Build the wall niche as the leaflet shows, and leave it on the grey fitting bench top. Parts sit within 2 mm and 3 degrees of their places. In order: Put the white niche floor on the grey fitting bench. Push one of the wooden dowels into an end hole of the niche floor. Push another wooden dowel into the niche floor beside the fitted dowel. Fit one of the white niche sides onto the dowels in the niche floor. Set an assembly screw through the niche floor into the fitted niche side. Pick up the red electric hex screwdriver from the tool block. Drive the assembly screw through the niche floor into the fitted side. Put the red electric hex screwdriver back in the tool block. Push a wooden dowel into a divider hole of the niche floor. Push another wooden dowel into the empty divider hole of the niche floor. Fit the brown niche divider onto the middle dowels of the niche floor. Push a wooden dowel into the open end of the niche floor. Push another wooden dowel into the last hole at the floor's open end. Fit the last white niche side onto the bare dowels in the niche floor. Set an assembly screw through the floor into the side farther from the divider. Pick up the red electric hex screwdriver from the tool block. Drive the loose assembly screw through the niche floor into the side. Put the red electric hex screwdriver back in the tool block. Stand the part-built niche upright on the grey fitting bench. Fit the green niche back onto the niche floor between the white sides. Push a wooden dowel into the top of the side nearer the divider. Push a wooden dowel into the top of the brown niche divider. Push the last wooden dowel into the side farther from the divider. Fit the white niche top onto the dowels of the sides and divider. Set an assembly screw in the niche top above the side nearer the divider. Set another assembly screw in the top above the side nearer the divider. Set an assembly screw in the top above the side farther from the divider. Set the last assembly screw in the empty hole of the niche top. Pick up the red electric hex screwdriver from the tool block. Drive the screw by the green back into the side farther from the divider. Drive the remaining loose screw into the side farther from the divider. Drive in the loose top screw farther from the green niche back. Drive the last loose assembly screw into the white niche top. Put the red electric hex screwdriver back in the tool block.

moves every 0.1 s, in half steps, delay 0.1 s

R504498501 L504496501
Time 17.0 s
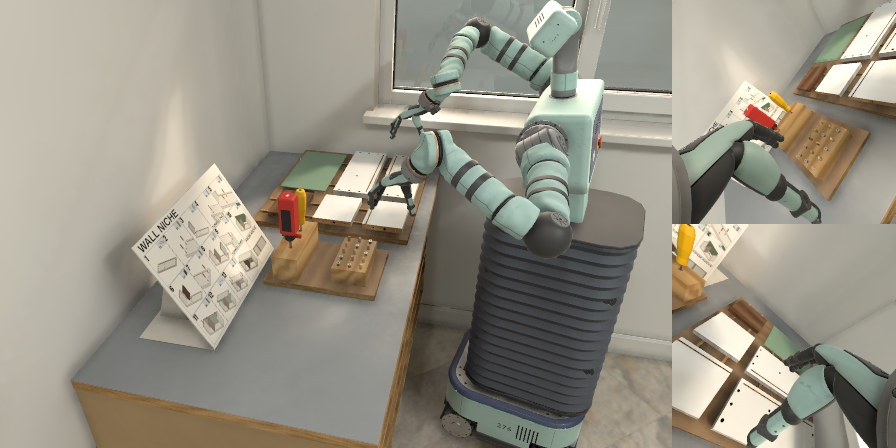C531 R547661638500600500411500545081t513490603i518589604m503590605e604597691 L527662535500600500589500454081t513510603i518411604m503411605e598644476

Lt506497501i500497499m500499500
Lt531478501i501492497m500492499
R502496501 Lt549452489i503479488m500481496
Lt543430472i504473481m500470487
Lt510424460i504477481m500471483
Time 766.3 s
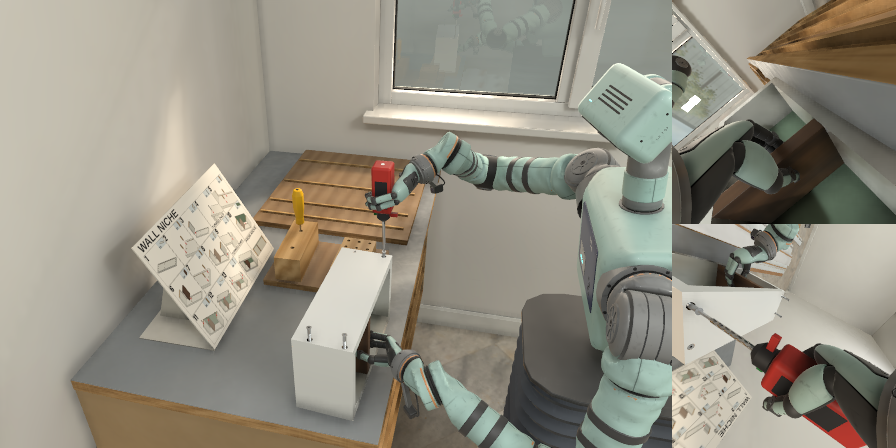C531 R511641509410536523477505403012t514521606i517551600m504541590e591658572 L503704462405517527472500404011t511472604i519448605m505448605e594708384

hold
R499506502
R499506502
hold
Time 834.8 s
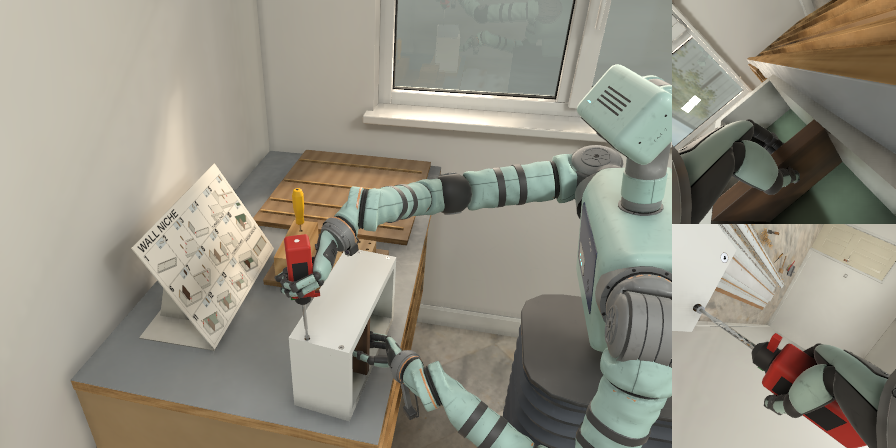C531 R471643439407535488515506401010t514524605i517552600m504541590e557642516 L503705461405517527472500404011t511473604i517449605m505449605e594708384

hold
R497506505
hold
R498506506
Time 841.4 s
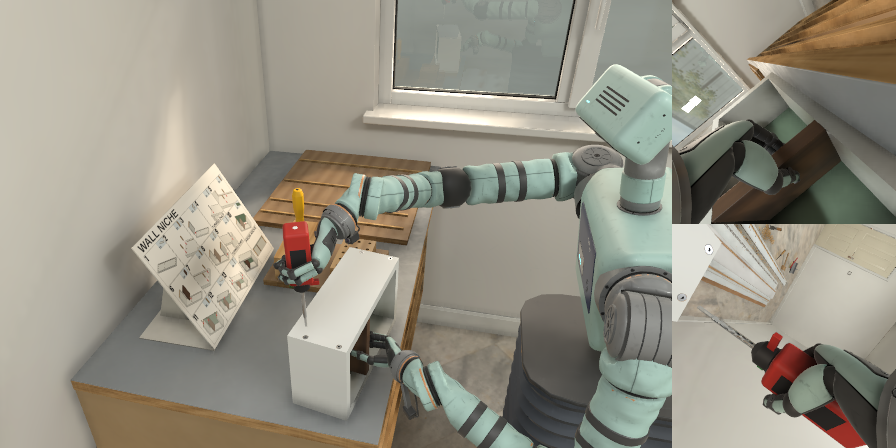C531 R470636439406534491512508401011t515523605i518552600m504541590e556638515 L503705462405517528472500404011t511473604i517449605m505449604e594708383

L504498499
hold
R506496500
hold
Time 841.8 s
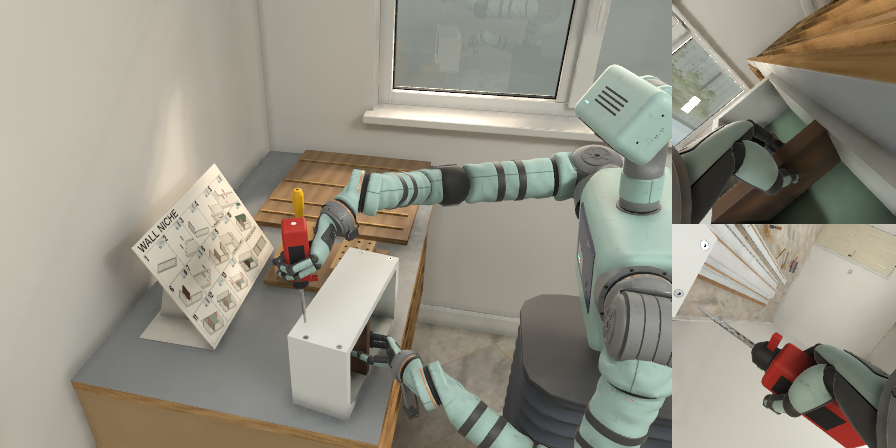C531 R470635439406534492512508401011t515523605i518552600m504541590e556636515 L503705461405517528472500404011t511473604i517449605m505449604e594708384

hold
Lt508464480i500517493m499517491
Lt502487496i500506499m500506498
L503500497t499500500i499499500m499500500
Lt499501500m497499500
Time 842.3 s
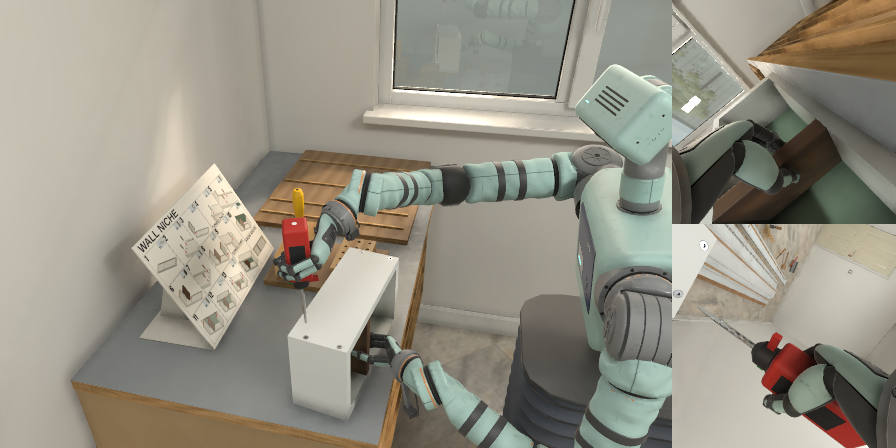C531 R470635439406534492512508401011t515523605i518552600m504541590e556636515 L503704462405517528472500404012t512474604i519449605m508449604e594708384

Lt500501500i499498500m499498500
Lt501502499i499498499m499498499
Lt501506499i500495500m499495500
Lt501511500i501487500m499488500
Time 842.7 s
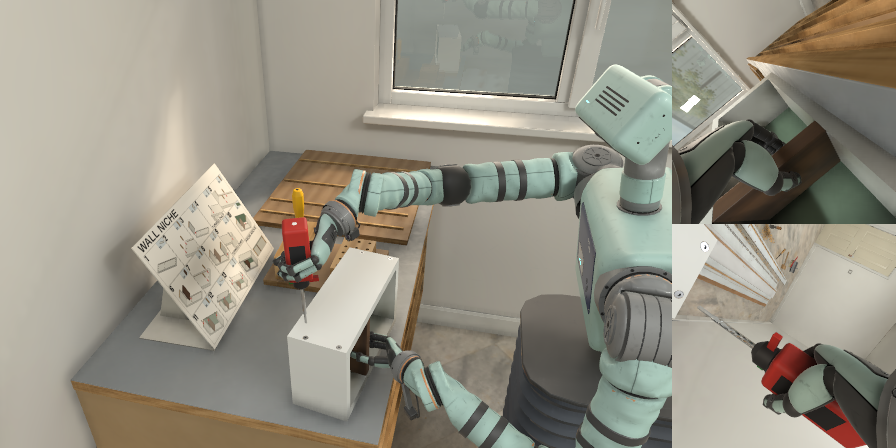C531 R470635439406534492512508401011t515523605i518552600m504541590e556637515 L503705461405517527473500404017t511476604i517446605m505445605e595708384

Lt501511500i502487500m500488500
Lt501507500i502493500m501493500
Lt501503500i502499500m501499500
hold
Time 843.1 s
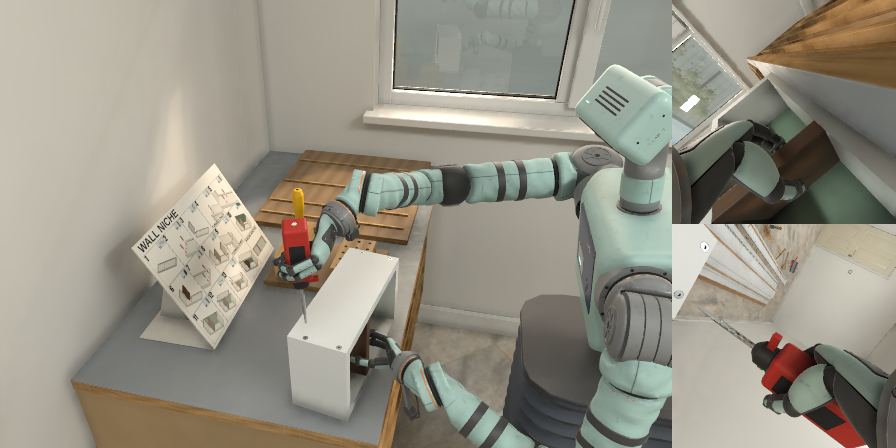C531 R470635439406534492512508401011t515523605i518552600m504541590e556636515 L503705461405517527473500404040t512486604i518433605m505434605e595708384

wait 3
L503496503
hold
L503496503
hold
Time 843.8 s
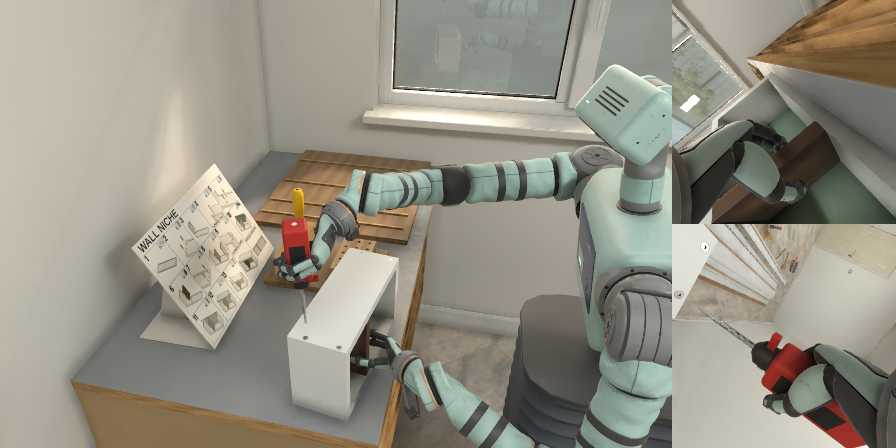C531 R470635439406534492512508401011t515523605i518552600m504541590e556637515 L503705461405517527473500404040t513487604i520434605m505435605e595708384

hold
R500496523500502500500 L522494495
R498496547500504500500 L542490488e539502494
R497496567498506499500 L556488484e550502490
R495496583498508499500 L561486481e554498483
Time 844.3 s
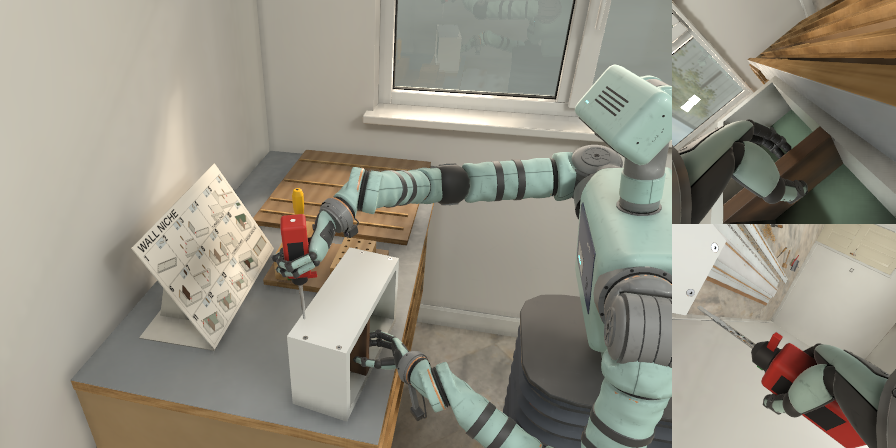C531 R469635444406534493510509401011t515523605i518552600m504541590e557637519 L508704460405518527473500404040t513487604i520434605m505435605e599709383

R493496591501508498500 L561482473e552496474
R490496594501510498500 L559480464e553490464
R490498594500510500500 L553480454e547484454
R492496593500510500500 L544476450e538480448
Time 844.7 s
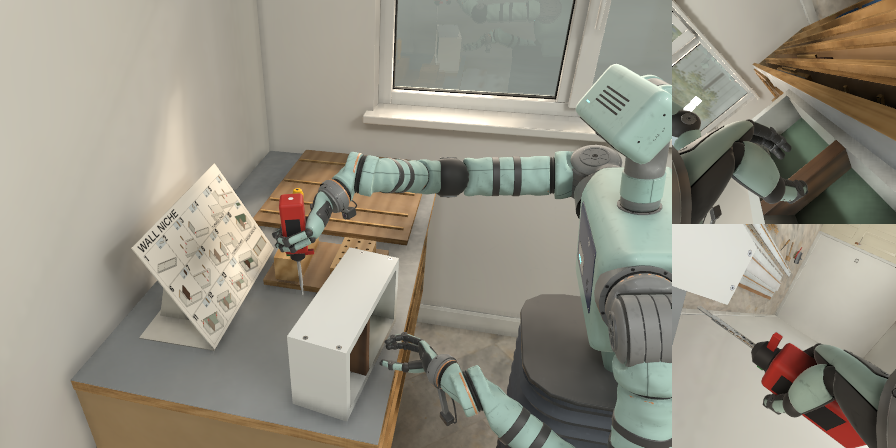C531 R467635464406535499504508400011t515523605i518552600m504541590e559639531 L521701454405518527473500404040t513487604i520434605m505435605e612708378

R492500593501510498500 L533480459e528482458
R490502594500510500500 L524486473e518486472
R490510594498510499500 L512492487e508492486
R490518593498510499500 Le499498496
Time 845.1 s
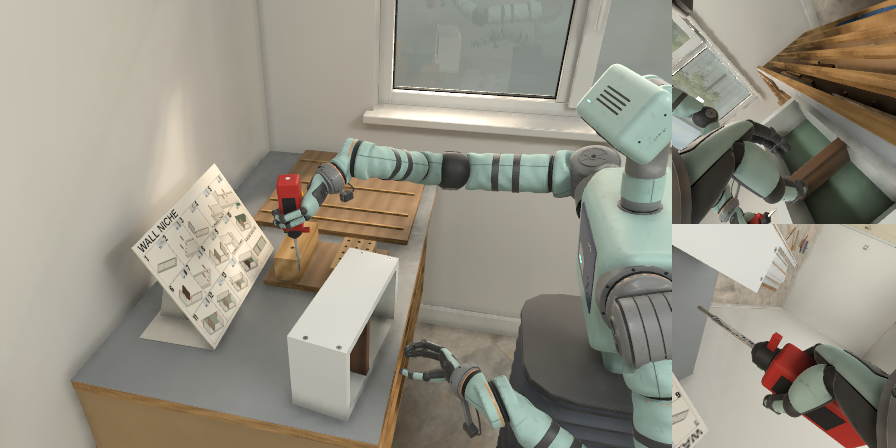C531 R464636485406534506497508400011t515523605i518552600m504541590e562641542 L529697444405518527473500404040t513487604i520434605m505435605e620704369

R491524591500510500500
R491528589501510498500
R492528587501510498500
R492528587500510500500
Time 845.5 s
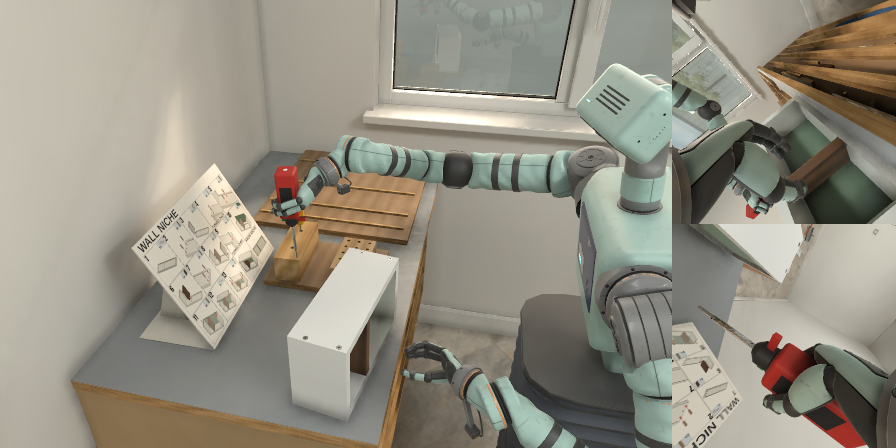C531 R461642505407535512489507401011t515523605i518552600m504541590e567645550 L529697444405518527473500404040t513487604i520434605m505435605e620703368

R492530585500510500500
R492530587500510500500
R492530587500510500500
R492530587500510500500
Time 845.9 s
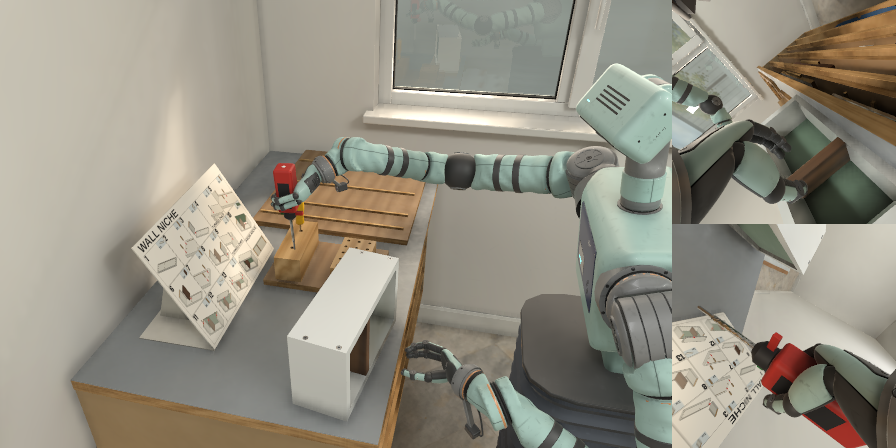C531 R458649525408535519482507402011t515523605i518552600m504541590e570648554 L529697444405517527473500404040t513487604i520434605m505435605e620703368

R492530587500510500500
R492530585501510498500
R493534573501508498500
R495534559500506500500
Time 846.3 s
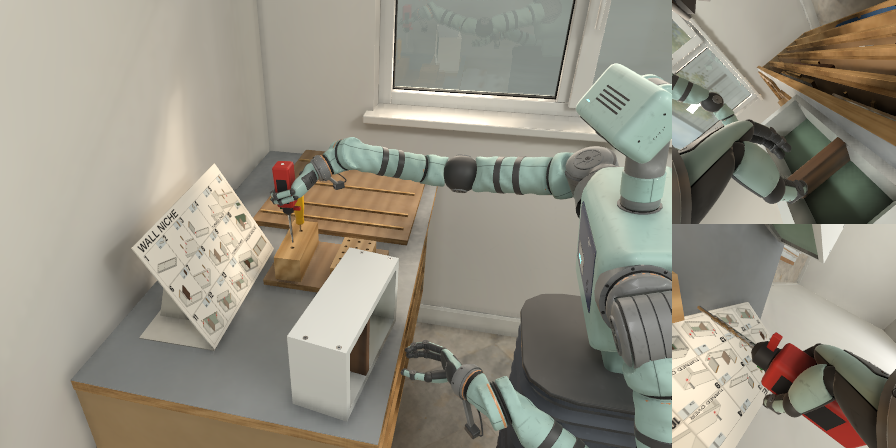C531 R455657545410535525475507403011t515523605i518552600m504541590e571650555 L529697444405517527473500404040t513487604i520434605m505435605e620703368

R498528541
R500520523
R502508509
R504498501
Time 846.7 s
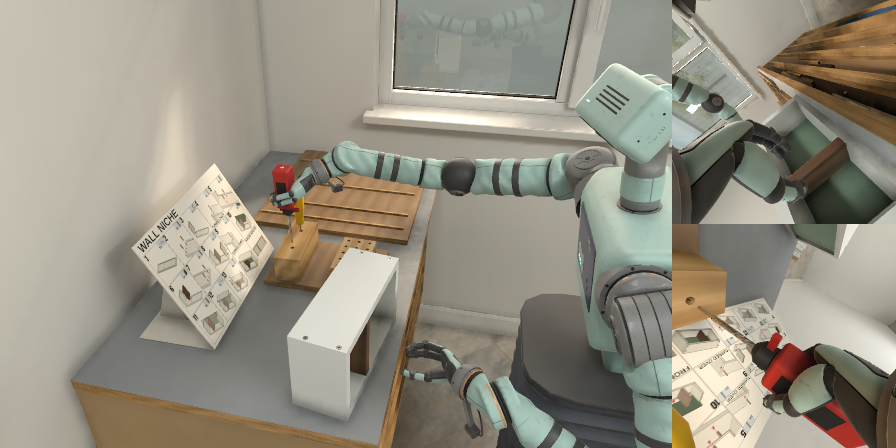C531 R454665556410535527473507404011t515523605i518552600m504541590e570651552 L529697444405518527473500404040t513487604i520434605m505435605e620703368

hold
hold
hold
hold
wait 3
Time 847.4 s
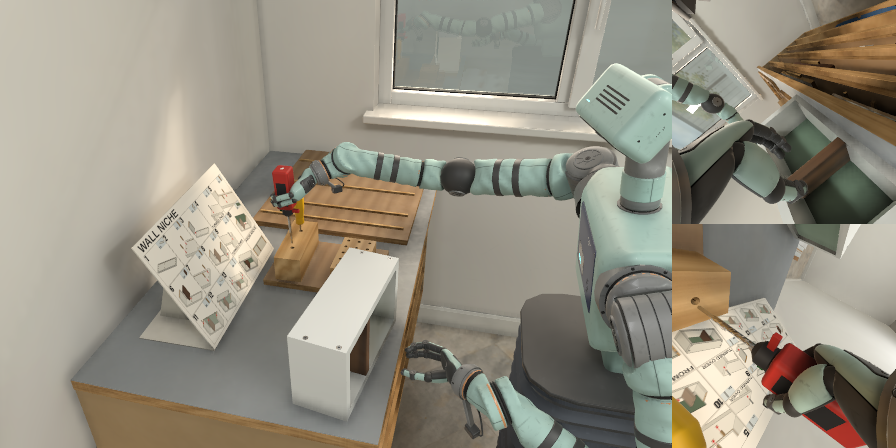C531 R454665556410535528473507404011t515523605i518552600m504541590e570651552 L529697444405517527473500404040t513487604i520434605m505435605e620703368

hold
hold
R505492495 L503498497
hold
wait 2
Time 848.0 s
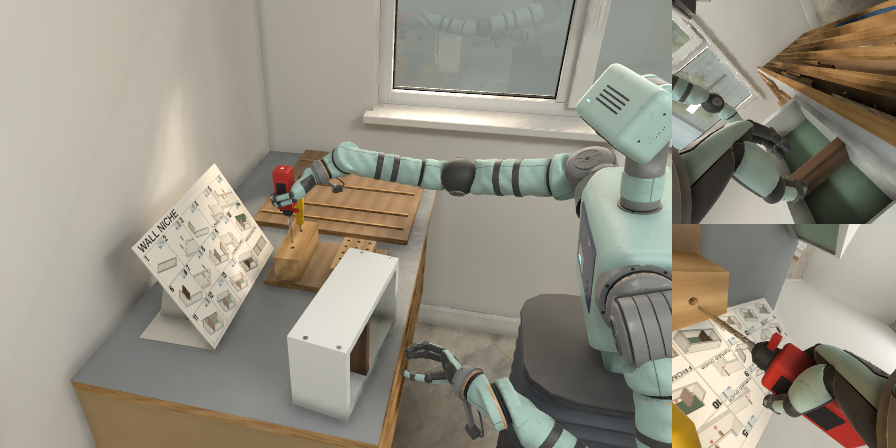C531 R454665556410535528473507404011t515523605i518552600m504541590e570651552 L529697444405517527473500404040t513487604i520434605m505435605e620703367

R503500497
R504506493 L501496498
R504508493
R503506495
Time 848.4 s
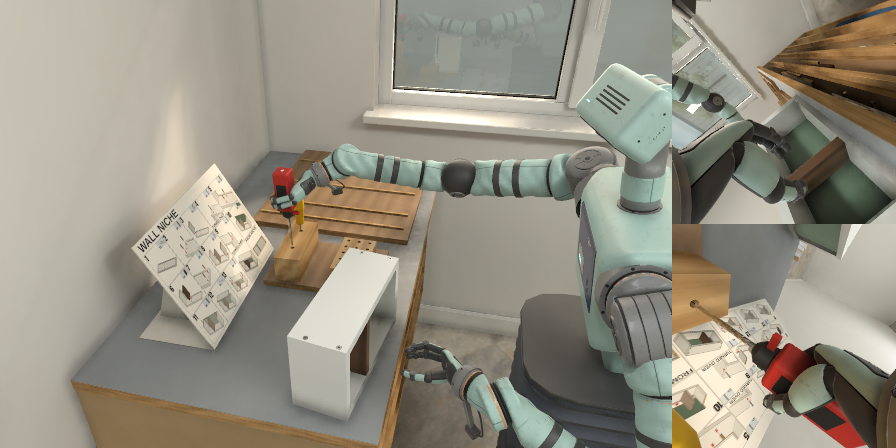C531 R454667555410535528473507404010t515523605i518552600m504541590e570651552 L529697444405517527473500404040t513487604i520434605m505435605e620703367

R505506495
R505506497
R502508499
R503510497
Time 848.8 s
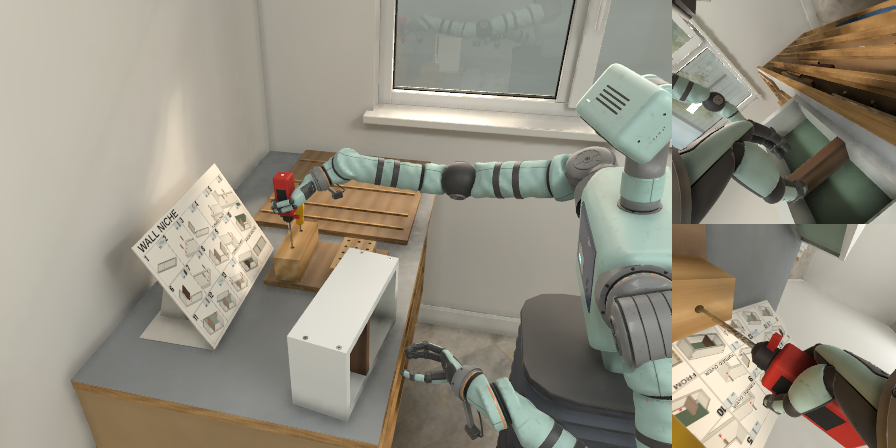C531 R454669555410535528473507404011t515523605i518552600m504541590e570653552 L529697444405517527473500404040t513487604i520434605m505435605e620703367

R505512497
R504516499
R504526499
R505534497
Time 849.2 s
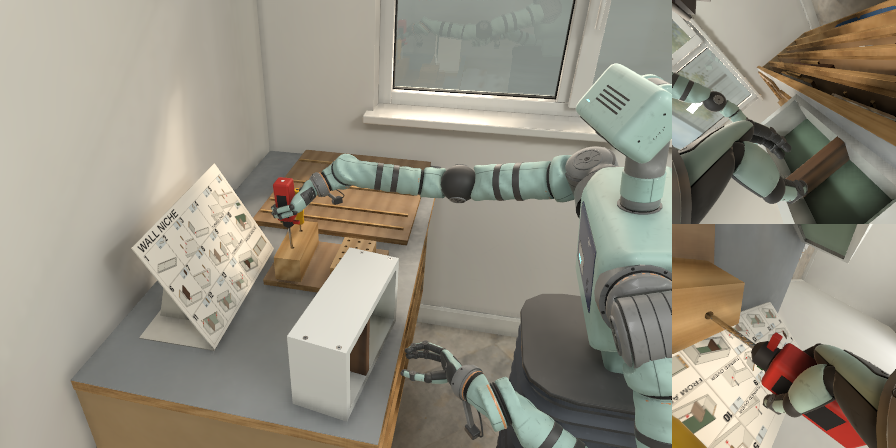C531 R454674555410535528473507404011t515523605i518552600m504541590e570654550 L529697444405517527473500404040t513487604i520434605m505435605e620703367

R505536497
R504550501
R501528498
R503514497
